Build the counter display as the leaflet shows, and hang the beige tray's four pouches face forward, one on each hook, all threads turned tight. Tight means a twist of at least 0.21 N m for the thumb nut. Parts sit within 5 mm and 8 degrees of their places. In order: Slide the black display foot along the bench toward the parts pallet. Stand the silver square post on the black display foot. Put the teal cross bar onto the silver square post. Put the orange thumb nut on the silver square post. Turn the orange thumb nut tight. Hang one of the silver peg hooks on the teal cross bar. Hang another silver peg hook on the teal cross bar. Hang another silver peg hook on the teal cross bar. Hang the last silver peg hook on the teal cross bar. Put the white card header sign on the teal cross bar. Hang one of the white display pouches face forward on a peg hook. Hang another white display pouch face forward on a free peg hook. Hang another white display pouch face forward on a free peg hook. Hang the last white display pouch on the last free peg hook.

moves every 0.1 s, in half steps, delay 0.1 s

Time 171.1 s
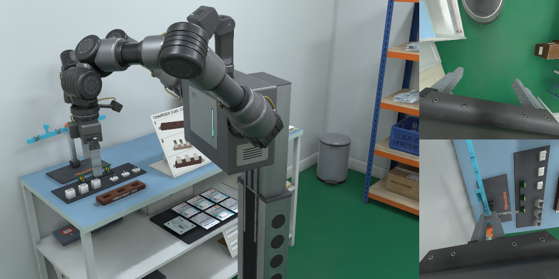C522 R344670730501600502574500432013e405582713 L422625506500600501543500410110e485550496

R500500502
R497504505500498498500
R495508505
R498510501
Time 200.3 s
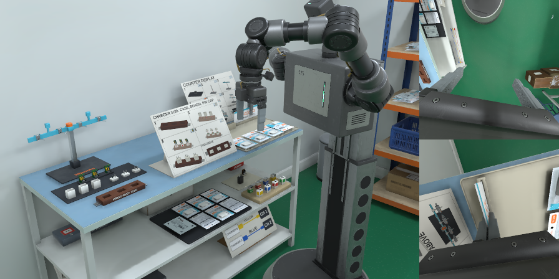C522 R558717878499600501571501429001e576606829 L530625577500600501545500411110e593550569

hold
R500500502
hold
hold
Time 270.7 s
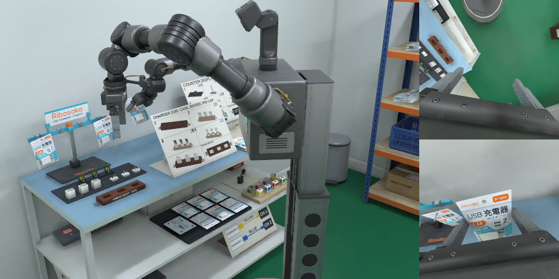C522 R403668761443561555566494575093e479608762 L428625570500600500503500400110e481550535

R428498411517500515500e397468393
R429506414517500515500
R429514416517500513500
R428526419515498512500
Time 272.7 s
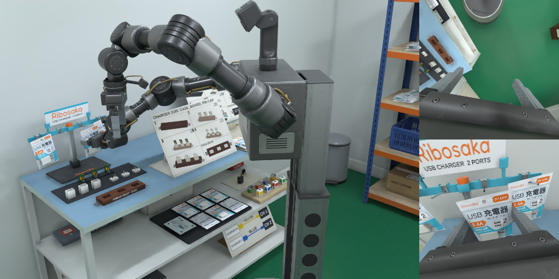C522 R360689719430524568567489573093e449630701 L428625570500600500503500400110e481550535

R494494507
R494494507500502498500
R494494507
R494494507
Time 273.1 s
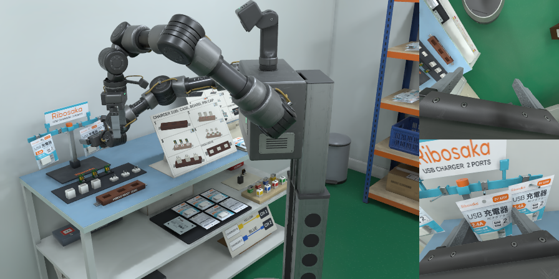C522 R358688720431524568568489572093e449630700 L428625570500600500503500400110e481550535

R494492507498500500500
R494492509
R494496509
R494500509
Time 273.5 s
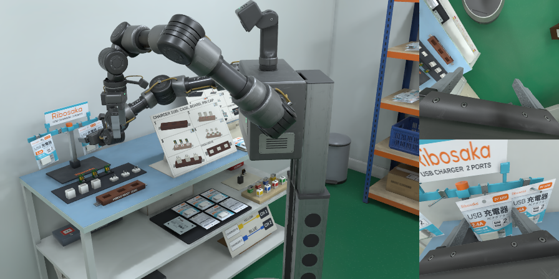C522 R357687722431525568568489572093e449629701 L428625570500600500503500400110e481550535

R492502508
R492502508
R492502508
R492500508
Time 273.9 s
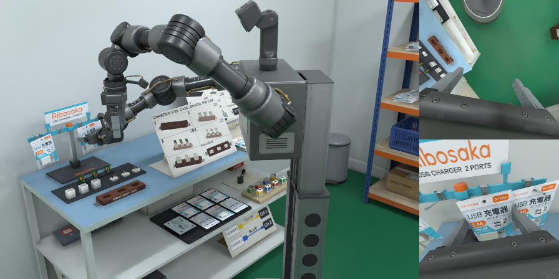C522 R355687723432525568568489572093e449630700 L428625570500600500503500400110e481550535

R492502506
R494502507
R496502507
R496502507
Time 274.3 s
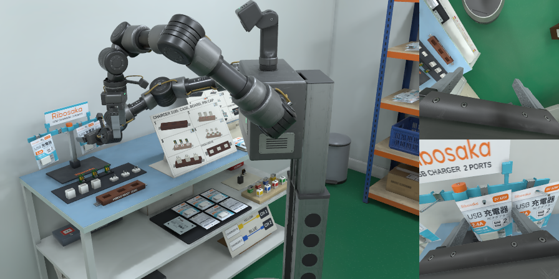C522 R354688725431525568568489572093e449631700 L428625570500600500503500400110e481550535

hold
hold
hold
hold
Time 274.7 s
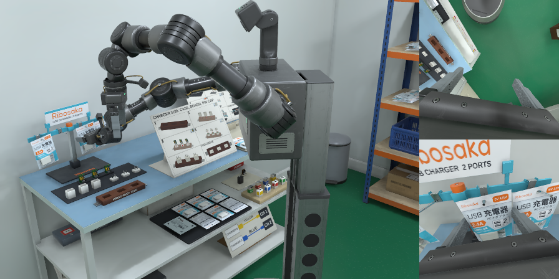C522 R353688726431525568568489572093e449631700 L428625570500600500503500400110e481550535

hold
hold
hold
hold
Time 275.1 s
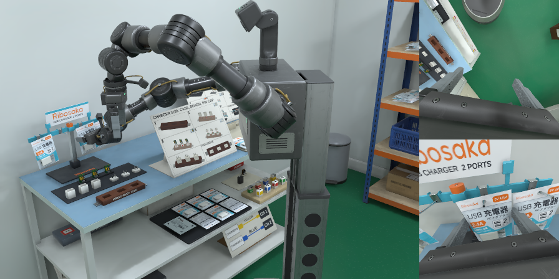C522 R353688726431525568568489572093e449631700 L428625570500600500503500400110e481550535

hold
R500500500500500500513
hold
hold
hold
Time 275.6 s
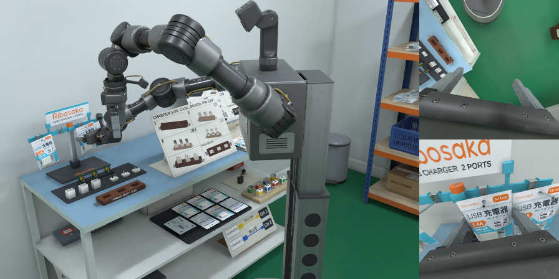C522 R353688726431525568568489572105e449631700 L428625570500600500503500400110e481550535

R500498500500500500493
R506492493
R514484485
R513472483500500500493
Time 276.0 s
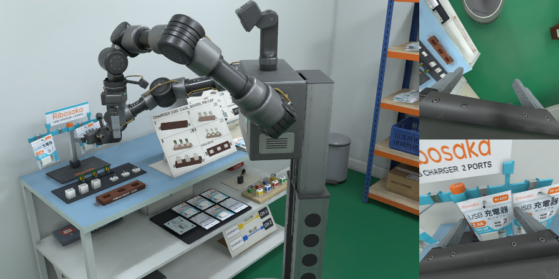C522 R354687725431525568568489572099e449630701 L428625570500600500503500400110e481550535

R505460489
R500466494500502500493e495476495
hold
R500498498500500498493
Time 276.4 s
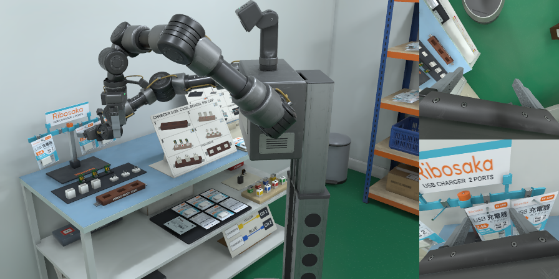C522 R355681723432525569568489572085e448625701 L428625570500600500503500400110e481550535

hold
R501500502500500500493
hold
R500500500500500500493
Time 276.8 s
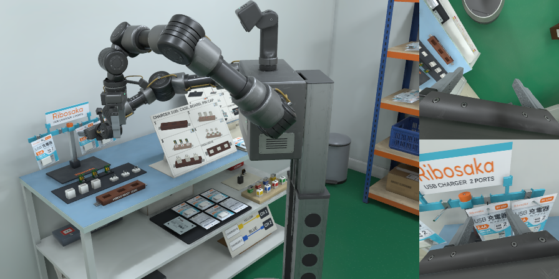C522 R355681723432526568568488572071e448625701 L428625570500600500503500400110e481550535

hold
R500500498500500500493
R500498500
hold
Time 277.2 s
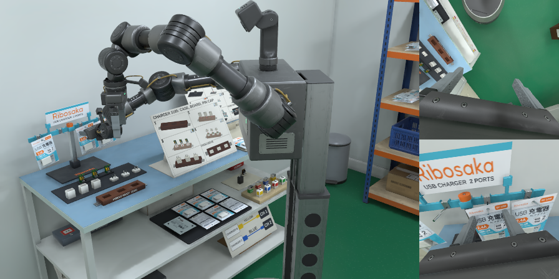C522 R355681722432526568568488572057e448625701 L428625570500600500503500400110e481550535

R499496504
R496492507
R494492509
R492496506
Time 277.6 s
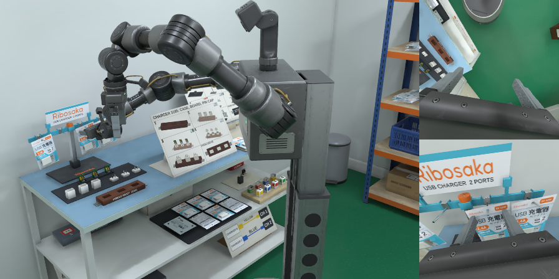C522 R354680724432526569568488572057e448624701 L428625570500600500503500400110e481550535

R495500505
R497500503
R497500503
R497500503
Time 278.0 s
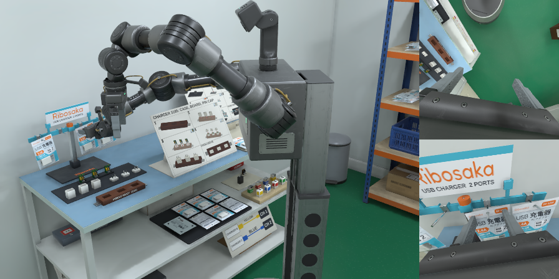C522 R353680725432526568568488572057e448625701 L428625570500600500503500400110e481550535

hold
R498500501
R498500501
R498500501
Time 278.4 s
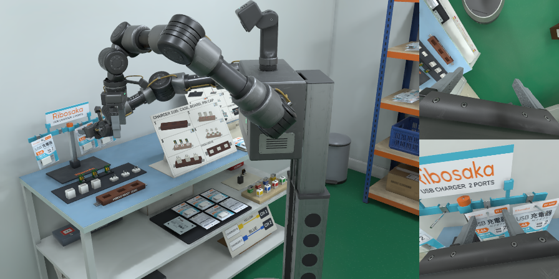C522 R353680725432526568568489572057e448625701 L428625570500600500503500400110e481550535

R500500502
hold
R511498490
R527496474
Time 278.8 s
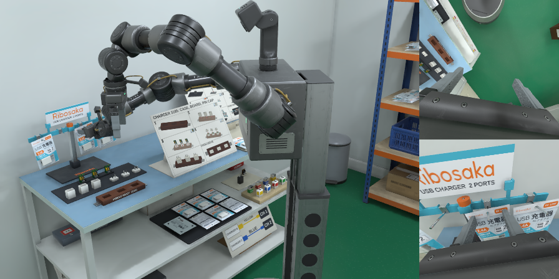C522 R353680725432526568568488572057e448625701 L428625570500600500503500400110e481550535

R549486469498500500500
R568472478495500497500
R579458508490500491500
R580456541486500488500
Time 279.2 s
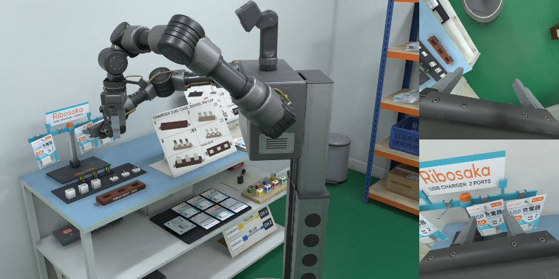C522 R363677720432528567567489573057e449618711 L428625570501600501503501400110e481550535

R583464571483502485500e535446612
R582476581481502485500e544438608
R582488581479502484500e549432599
R584496582480504482500e560440598
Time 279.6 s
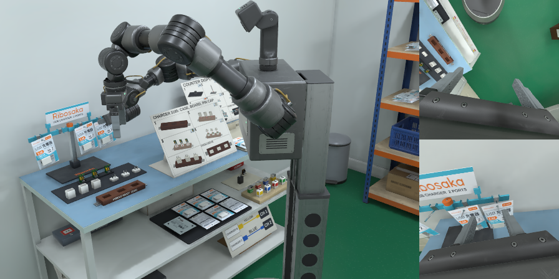C522 R379670734435542563566491574057e457605732 L428625570501600500503500400110e481550535

R586504582478504482500e571456603
R586508584478502482500
R588512585478502482500
R588514583478502480504
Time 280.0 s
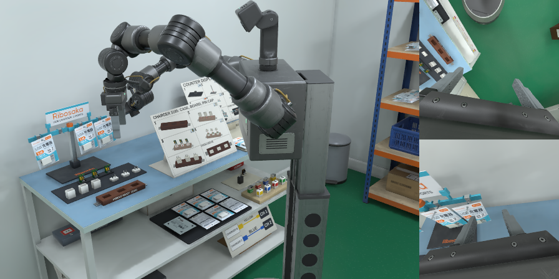C522 R396671750442558557566494574057e472599754 L428625570501600501503501400110e481550535

R587518578476502479500
R586518576476502479508
R586520574478502482500
R588522574478502482505
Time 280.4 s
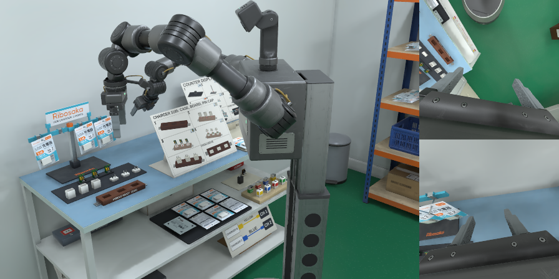C522 R413674766452574547567496574065e493602771 L428625570501600501503501400110e481550535

R591524573476502479500
R589524570476502479504
R590526569476504479500
R590526567478504480504
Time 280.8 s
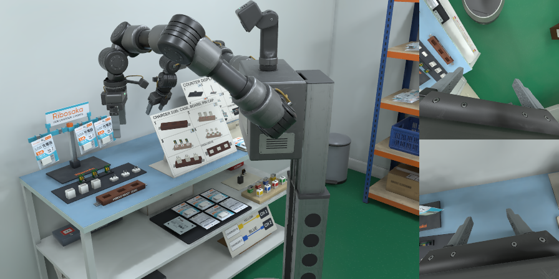C522 R431679781464586535567498574074e512607781 L428625570500600500503500400110e481550535

R593526563478504480500
R597528564478502480505
R598528560478502480500
R597528558478504480505
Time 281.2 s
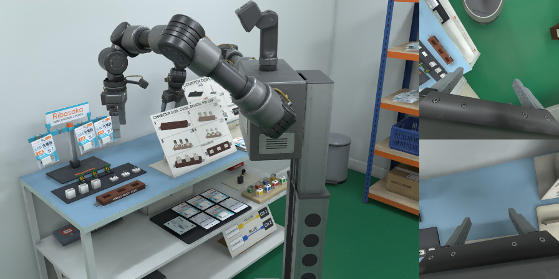C522 R449685795477595522569500573083e526612784 L428625570500600501503501400110e481550535

R600530555478504480500
R600532553480502480504
R590528544482502483500
R576522534485502486500
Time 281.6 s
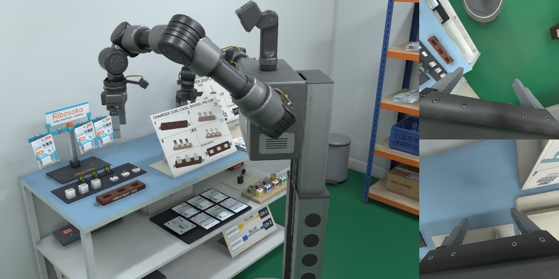C522 R469691806491599508570501571092e533615785 L428625570500600501503500400110e481550535

R565520527489502487500
R564520525491502487506
R571522522489502487500
R577524522487502486500
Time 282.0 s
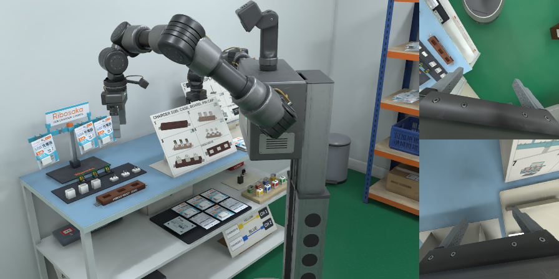C522 R483695812500600499571501570098e535615785 L428625570500600500503500400110e481550535

R588528520485502486500
R601532518486502484500
R610534508486502484500e520496501
R611536493486502484503e529492501
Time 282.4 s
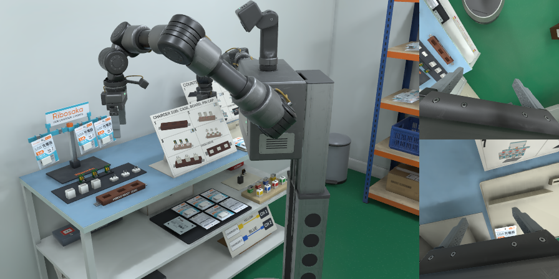C522 R501701816510599489572500569098e537615786 L428625570500600500503500400110e481550535

R607536478488502489500e546482499
R603536462492502492500e565472496
R594532441e579462491
R583528424499500498500
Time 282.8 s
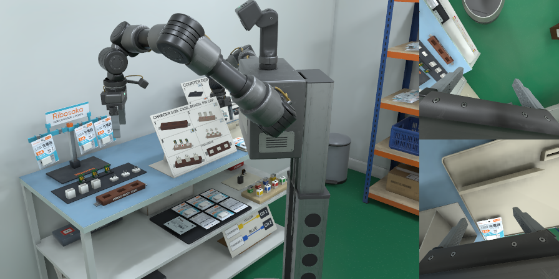C522 R522709811518597482573500568101e549610785 L428625570500600500503500400110e481550535

R563522409
R548520403
R534516410
R522510429
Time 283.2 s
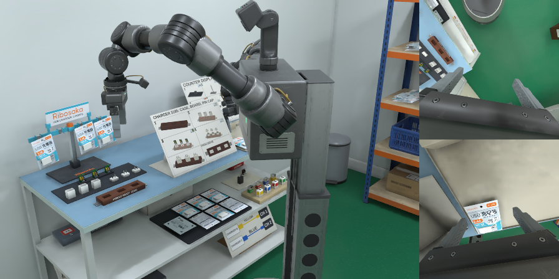C522 R535714794518597482573499569101e563605783 L428625570500600500503500400110e481550535

R514506454
hold
hold
R500500500
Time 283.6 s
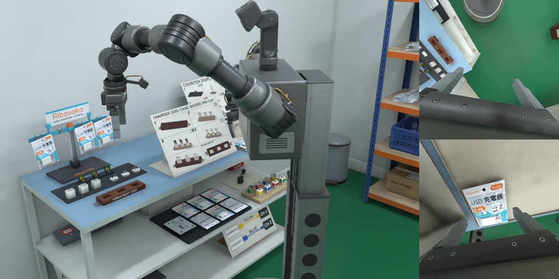C522 R538715786518597482573500568101e566604782 L428625570500600500503500400110e481550535

hold
hold
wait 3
R500518502e495512503
R499534504500500502500e486520505
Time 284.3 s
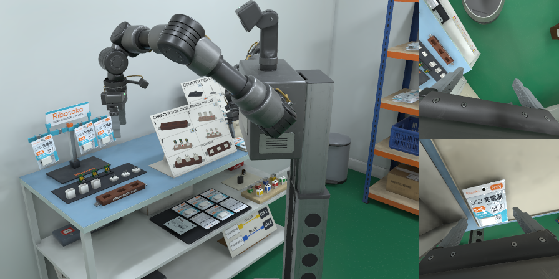C522 R538715786518597481573500568101e565605782 L428625570500600500503500400110e481550535

R497544503e478522507
R500544502e478520507
R501534502
R505520503
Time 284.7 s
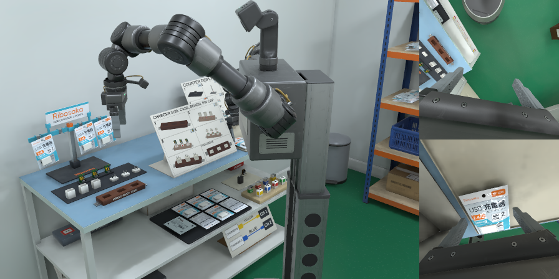C522 R538724786517597481573501568101e561609784 L428625570500600500503500400110e481550535

R507512504
R507510504
R505506503
hold
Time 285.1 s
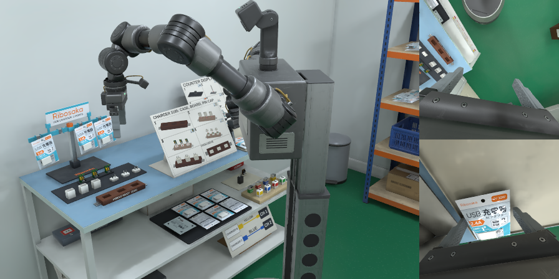C522 R539727787517597481573501568101e560610784 L428625570500600500503500400110e481550535

hold
R500500500500502500493
hold
hold
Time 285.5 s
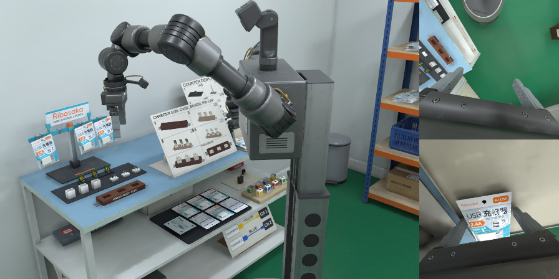C522 R539727788517597481573501568101e560610784 L428625570500600500503500400110e481550535

hold
R500500500500500500493
hold
hold
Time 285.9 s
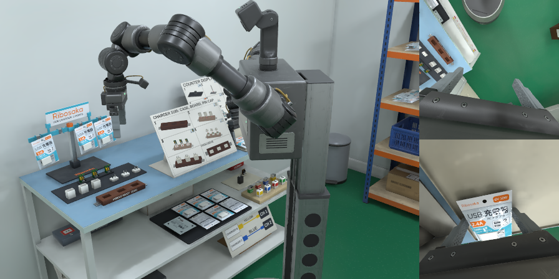C522 R539727788517597481574501568093e560610784 L428625570500600500503500400110e481550535

hold
R500478500500500500493
R500454500502500500504
R503428503506500501500
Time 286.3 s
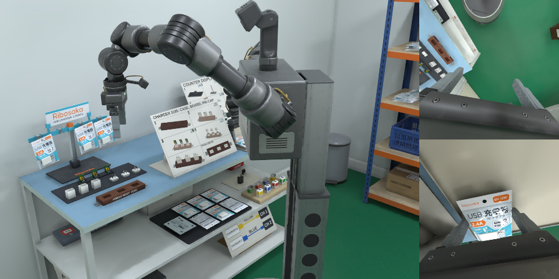C522 R539723788517597481573500568093e563608783 L428625570501600500503500400110e481550535

R507416506514502503500
R508404508521504505500e574456469
R508400510530506506500e575454464
R502404509533506508500e568456462
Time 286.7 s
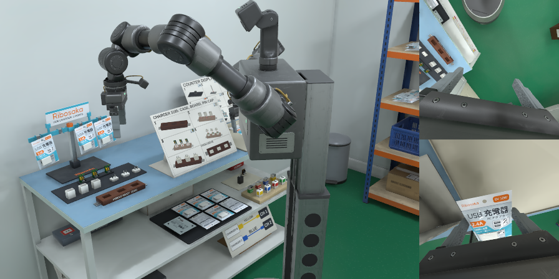C522 R540704790513599495575494566093e577599778 L428625570500600500503500400110e481550535

R498410508535506509500e557458463
R493414504534506511500
R491420504530506510500
R491434502525506508500e517456475
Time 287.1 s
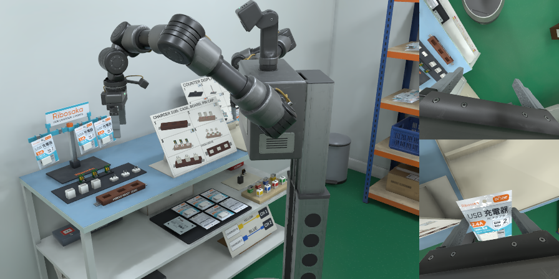C522 R539687791506598518579485560093e588590771 L428625570500600500503500400110e481550535

R491452502517504504500e502454484
R496474501510502502500e499466489
Re499484496
hold
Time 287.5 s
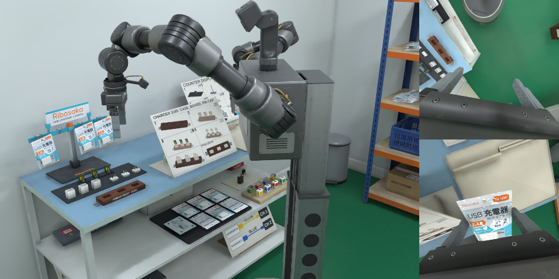C522 R538680791503597526580482557093e588583768 L428625570501600500503500400110e481550535

R500500500
hold
R500496498 L500498498
R500488498e502488499 L500488498e502488500
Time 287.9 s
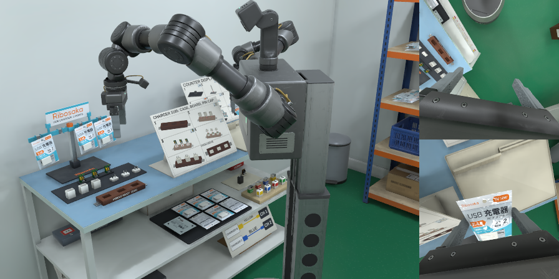C522 R538680791503597526580482557093e588583768 L428625570500600500503500400110e481550535

R500474500e502474499 L500474500e500474500
R500460500e500462500 L500460500e500460500
R500450500e502452499 L500450500e501454502
R500444500e503448495 L500444500e503450505
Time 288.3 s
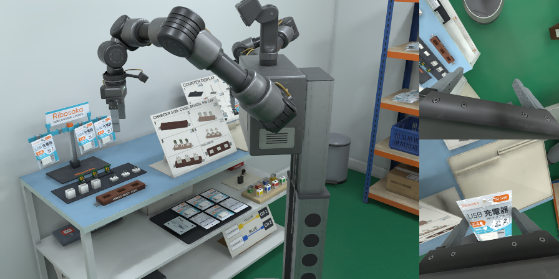C522 R538673791503597526580482557093e588576768 L428617570500600500503500400110e481543536

R502448500e503450497 L500450500e501452502
R500454500e500454498 L500454498e500454500
R500458500e500456500 L500458498e500456500
R500456500e500456500 L500456500e500456500
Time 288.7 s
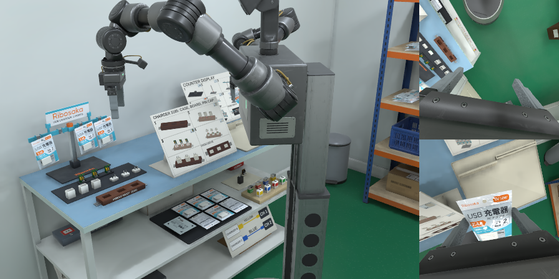C522 R538663791503597526580482557093e588567768 L428607570500600500503500400110e482533536

R500454498e502456499 L500456500e500456500
R500458498e502458500 L500458500e498458500
R500456498e500456500 L500456498e500456500
R500458500e500456500 L500458500e498456500
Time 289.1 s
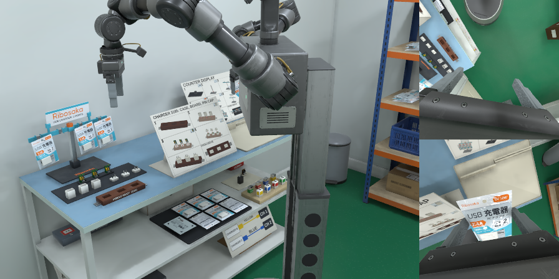C522 R538654791503597526580482557093e588558768 L428599570501600500503500400110e482524536

R500454500e500454500 L500454500e500456500
R500456500e500456500 L500456500e500456500
R500456500e500456500 L500458500e500456500
R500462500e500460502 L500464500e497460497
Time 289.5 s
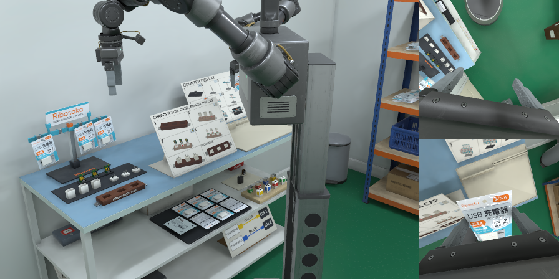C522 R538645791503597526580482557093e588549768 L428590570500600500503500400110e482515536

R500472500e499468504 L500472498e495466495
Re499482504 Le497480495
hold
L500500500
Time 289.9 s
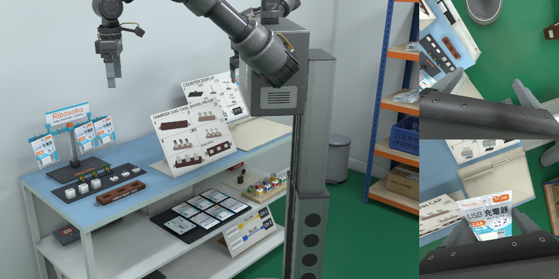C522 R538642791503597526580482557093e588545769 L428586570500600500504500400110e481511535

hold
hold
hold
B501500502
B503500511
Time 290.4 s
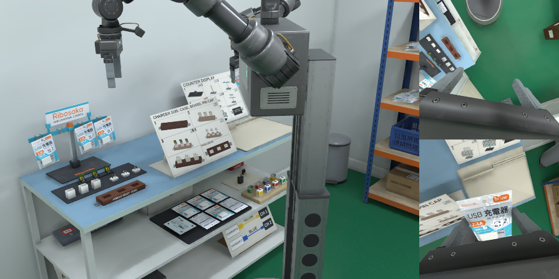C522 R538642791503597526580482557093e587545768 L428586570500600500504500400110e481511535

B507500525
R495498497 B512500540
L495502495 B516501553
R491496496 L494504492 B519501564
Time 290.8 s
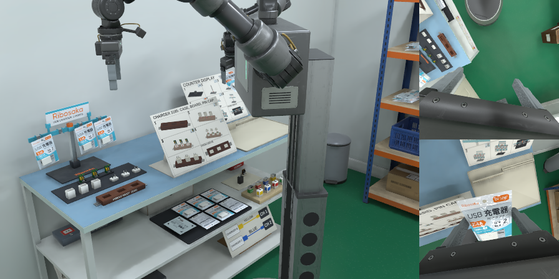C522 R517642787500597526574482565093e568545770 L431586556500600500514500401110e487511527

B521501571
L501500494 B522502574
R500498498 B522502576
L504498499 B522502573
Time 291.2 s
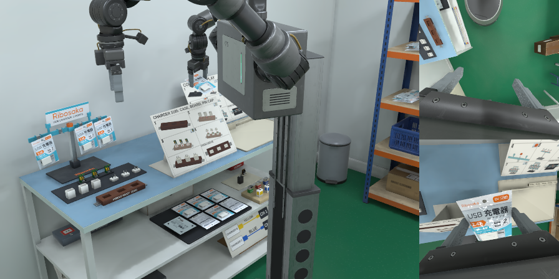C522 R473642772495597525558482579093e528545767 L439586528500600501535500406110e501511512

B520501568
B517501559
R504500501 B515501549
R505500503500500502500 B512501537
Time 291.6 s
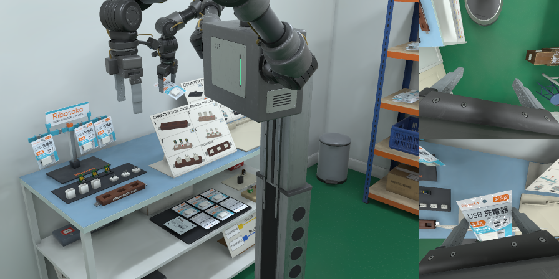C522 R441642753491597524543482588093e496545758 L451586506500600501551501414110e515511502

R505500503 L501498504 B506500521
hold
R507500506
L502496507
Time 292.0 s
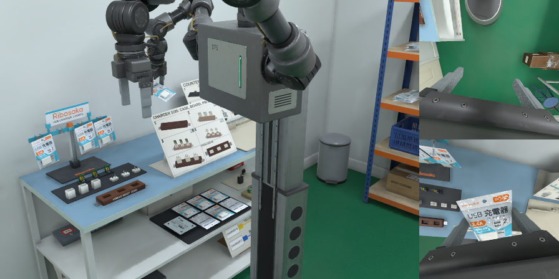C522 R436642749489597524540482590093e490545755 L454586502500600501554501416110e518511500

hold
hold
hold
hold
